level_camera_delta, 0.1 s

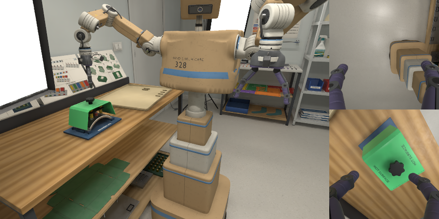R -401 245 988, -1 100 -1, 39 0 -92, 89, tips 0 -53 146, 0 52 146. L 308 201 583, 0 100 0, -89 0 45, 126, tips 0 75 146, 0 -74 147. Base. Camera 485, -1 38 93, 100 2 0

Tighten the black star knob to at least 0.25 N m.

R502488519502459500501t500500500i500501500 L500500500 B500500500
